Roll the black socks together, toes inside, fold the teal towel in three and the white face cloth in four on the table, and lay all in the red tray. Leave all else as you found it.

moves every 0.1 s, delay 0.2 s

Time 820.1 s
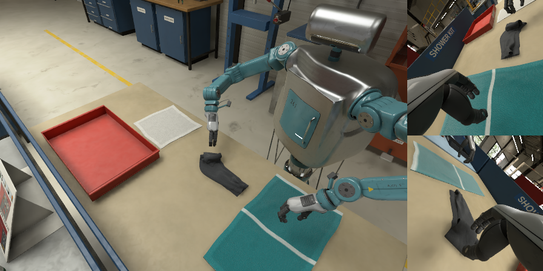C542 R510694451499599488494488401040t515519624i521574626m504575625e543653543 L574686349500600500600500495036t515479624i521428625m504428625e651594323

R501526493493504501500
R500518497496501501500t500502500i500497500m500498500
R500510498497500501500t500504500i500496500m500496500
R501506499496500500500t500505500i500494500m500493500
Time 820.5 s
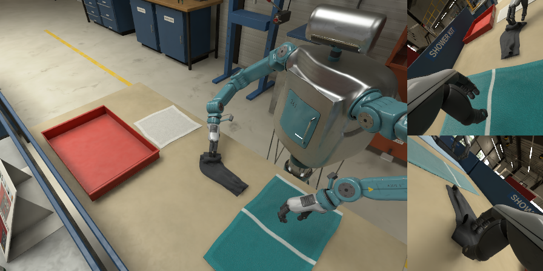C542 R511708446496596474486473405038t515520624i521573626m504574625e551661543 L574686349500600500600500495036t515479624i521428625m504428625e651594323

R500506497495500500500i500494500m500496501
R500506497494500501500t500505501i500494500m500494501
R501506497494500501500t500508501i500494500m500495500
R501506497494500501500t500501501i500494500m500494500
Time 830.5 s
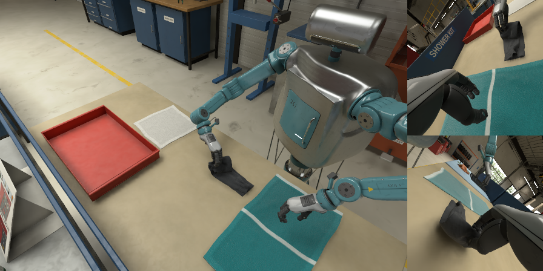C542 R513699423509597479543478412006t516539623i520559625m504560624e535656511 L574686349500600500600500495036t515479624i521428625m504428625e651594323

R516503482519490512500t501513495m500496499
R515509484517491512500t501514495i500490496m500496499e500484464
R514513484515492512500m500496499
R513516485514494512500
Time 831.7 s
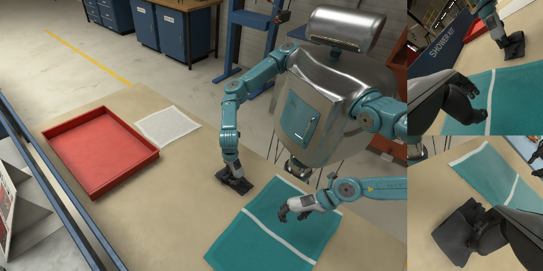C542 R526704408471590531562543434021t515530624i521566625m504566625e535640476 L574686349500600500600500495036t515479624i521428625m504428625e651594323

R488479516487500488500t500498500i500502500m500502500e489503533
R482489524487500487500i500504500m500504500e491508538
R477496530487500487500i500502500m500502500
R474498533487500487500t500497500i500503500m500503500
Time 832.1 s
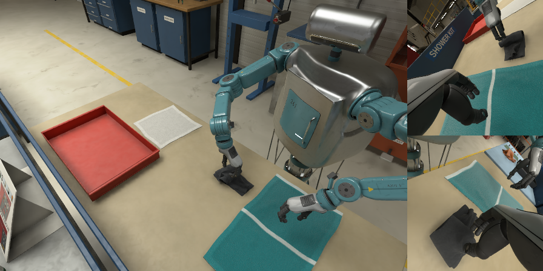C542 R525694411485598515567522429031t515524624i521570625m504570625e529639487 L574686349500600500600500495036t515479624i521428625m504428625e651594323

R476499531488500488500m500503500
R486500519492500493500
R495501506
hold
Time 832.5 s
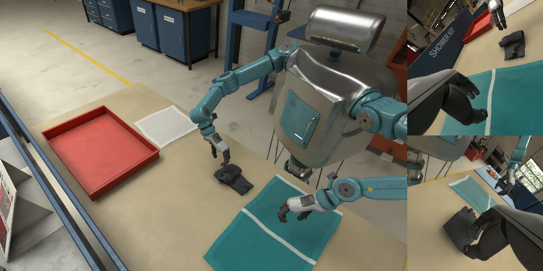C542 R515692423504600496568495427038t515521624i521574625m504573625e528643502 L574686349500600500600500495036t515479624i521428625m504428625e651593323

hold
hold
hold
R500500500
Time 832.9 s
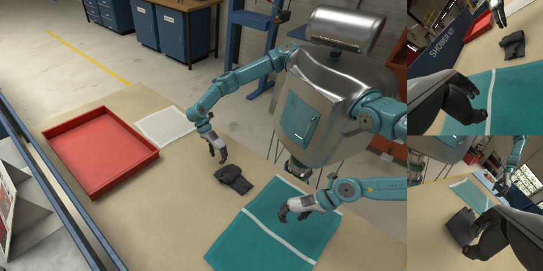C542 R514692424505600494568492427040t515520624i521574625m504574625e528644503 L574686349500600500600500495036t515479624i521428625m504428625e651593323

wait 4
R509504493496508496500t501498500i500502500m500502500
R518508487491516493500t501497500
R518515489489516492500t500497500i500503500m500502500
R513520492490512493500
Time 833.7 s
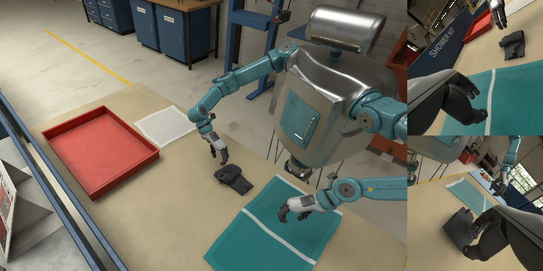C542 R517694422508599489562486423041t515519624i521575625m504575625e529645504 L574686349500600500600500495036t515479624i521428625m504428625e651593323

R507529496491506494500i500501500m500501500
R502533499492502496500t500499500
R500527500495501497500
R500518500498500499500t500503500i500497500m500497500
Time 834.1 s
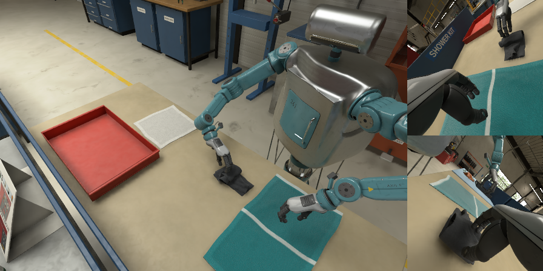C542 R522704419515595474548469418045t515517624i521577625m504577625e535656510 L574686349500600500600500495036t515479624i521428625m504428625e651593323

R501510499498499499500i500498500m500499500
R502507499498500499500t500510499i500494499m500496499
R503507497497500498500t501516497i500490498m500494498
R503506497497500498500t502516497i500488498m500493499
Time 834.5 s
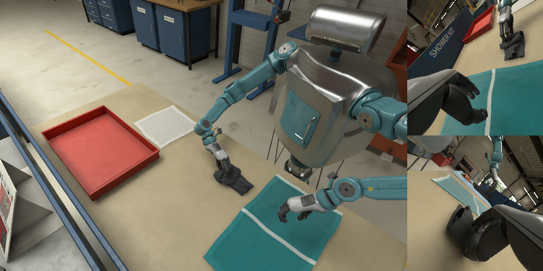C542 R522709419518593469547464419041t515520624i521576625m504576625e538660508 L574686349500600500600500495036t515479624i521428625m504428625e651593323

R502504497497500498500t501512497i500489498m500494499
R502503497497500498500t501509498i499491498m500494499
R502504497497500498500i499492498m500495499
R502504497497500499500t501507499i499492499m500495500
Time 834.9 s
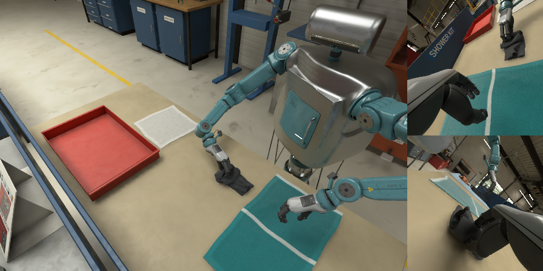C542 R523710417520591465546459421018t516535621i521567624m504569624e540662507 L574686349500600500600500495036t515479624i521428625m504428625e651594323

R502504497497500498500t501508498
R502504497498500498500t501508498i500492499m500495500
R502502498t501509498i500491498m500495499
R501498500501499500500i500490498m500495499
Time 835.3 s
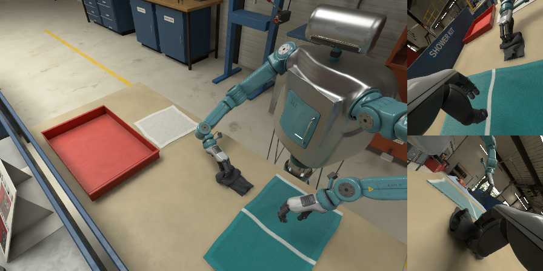C542 R523710415523589460544454423015t516536622i520565624m504566624e541663506 L574686349500600500600500495036t515479624i521428625m504428625e651594323

R496492505503496502500t501510497m500495498e491490502
R493484507505493504500t501511496i500490497m500494498e486483501
R498474500510493507500
R508470491515494510500
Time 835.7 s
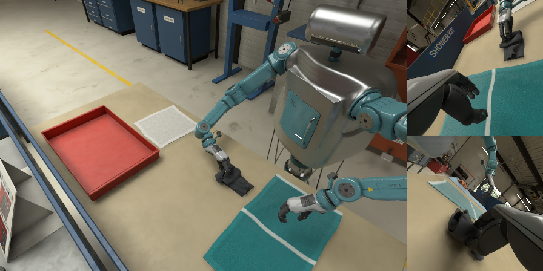C542 R522708417523590463548456424012t516536622i521563625m504564624e540662506 L574686349500600500600500495036t515479624i521428625m504428625e651594323

R516474483519494514500
R521481477522494516500
R523490475522495517500t501512496
R522498477521495517500
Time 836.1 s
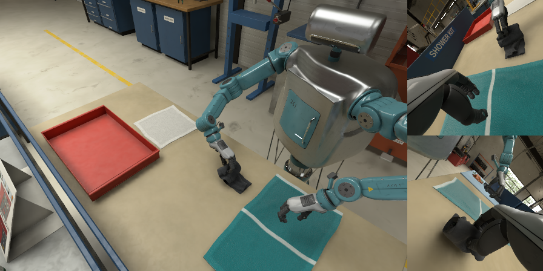C542 R526697413509599487560484422011t516536622i521562624m504562624e533652503 L574686349500600500600500495036t515479624i521428625m504428625e651594323

R519507480519496515500
R517514482516497514500i499491497m500496499
R516518483515498513500
R516518485514498512500
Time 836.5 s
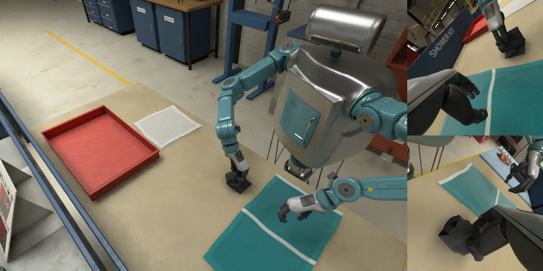C542 R534698404485597517565522427010t516537622i521561624m504562624e531642484 L574686349500600500600500495036t515479624i521428625m504428625e651594323

R511511489508498508500
R506504493t501512496i500492498
R504500496500500500500t501506498i500496499m501499500
R504497496499500499500t500496501i500503501m500504501
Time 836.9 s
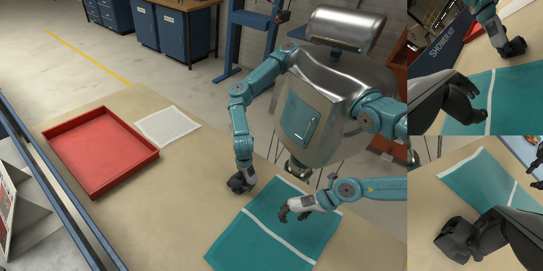C542 R539704399470590531562543434010t516536622i520561624m504561624e539639469 L574686349500600500600500495036t515479624i521428625m504428625e651594323

R502484498494500495500t499489501i500508501m500508501e491494509
R499471501490500490500t499492501i500505501m500504501e482490522
R490472511488500488500t500489501i501507501m500506501e479495532
R482481519487500488500t500496501i500503500m500502500
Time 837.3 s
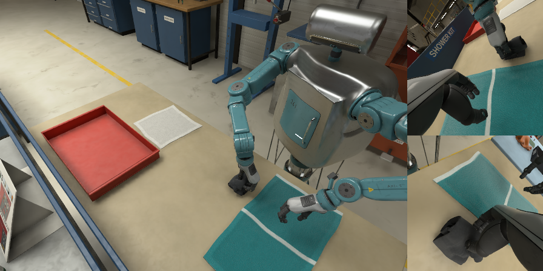C542 R540699398475593526564536432022t515529624i521566625m504567625e538638469 L574686349500600500600500495036t515479624i521428625m504428625e651594323

R475491526487500488500t500495500i500505500m500505500
R471498531487500488500t500499500i500501500m500502500
R469501534487500488500t500496500i500504500m500504500
R471501532489500489500m500503500
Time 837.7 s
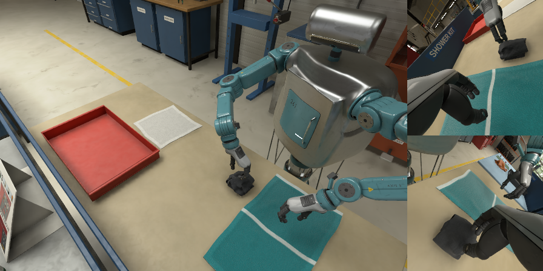C542 R532692406492599507568511427034t515522624i521571625m504571625e530639485 L574686349500600500600500495036t515479624i521428625m504428625e651594323

R482501520493500493500
hold
R499500500
hold
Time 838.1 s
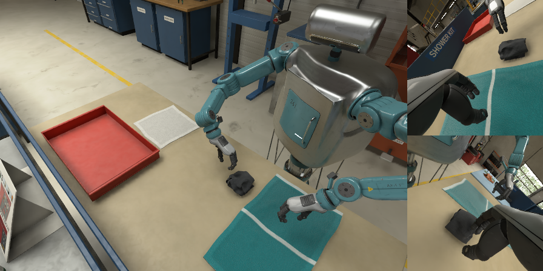C542 R523692416505600493568491427040t515519624i521574625m504574625e529644500 L574686349500600500600500495036t515479624i521428625m504428625e651594323

R500500500
hold
hold
R502499507501512499500 L495501511500497500500
R504499514501524499500e498503539 L488501522500495501500
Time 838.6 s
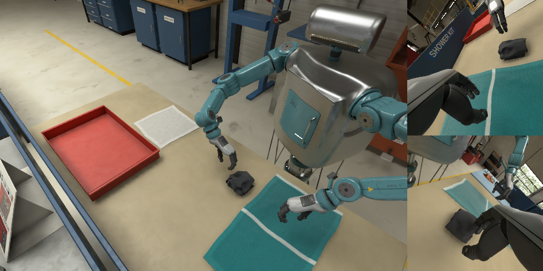C542 R523692416505600494568492427040t515519624i521575625m504574625e529644499 L574686349500600500600500495036t515479624i521428625m504428625e651594323

R504499516500524500500 L486500522500495501500e516573498
R504498513500519500500 L488500513500496500500e522588507
R504498509500517500500 L489501511500497500500e510577512
R503499511500519499500t500501500i500499500m500499500 L486502514500497500500e494564514
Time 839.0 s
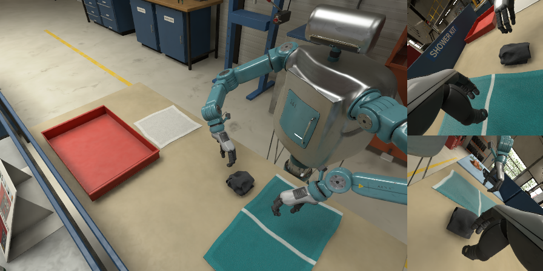C542 R524692422503600493545492411040t515519624i521575625m504574625e528645512 L569686356499600500600501501036t515479624i521428625m504428625e654611322

R503500516501524499500 L480501520500496501500
R504499518501528500500 L478501523500495501500
R505498518500529500500 L480501524500494501500
R505498518500529499500 L483501525500494500500
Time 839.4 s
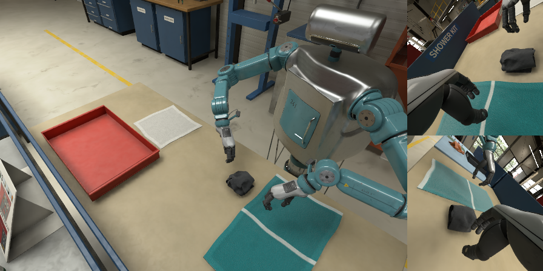C542 R526691427501600493514493401039t515520624i521574625m504574625e530645523 L563687363499600500600501507036t515479624i521428625m504428625e653641328

R504498518501530499500 L484501526499494500500
R504498517501530500500 L486502526499494501500
R505498517501530500500 L489502527500494501500
R504498518501530500500t500501500i500499500m500499500 L492501528500495501500
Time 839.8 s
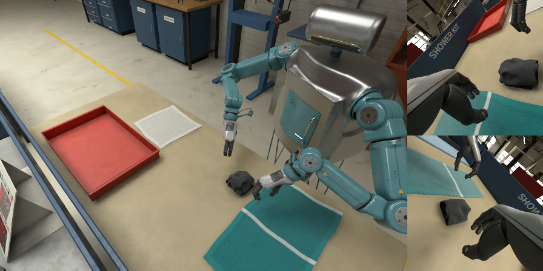C542 R528690435499600494471494405039t515520624i521574625m504573625e535648533 L555687374498600499599502515036t515479624i521428625m504428625e639659336

R504498518500529500500 L495501529500495501500
R504498517500529500500 L497501529500494501500
R505499517501530500500 L497501529500494501500
R505499517501530500500 L497502529500495500500
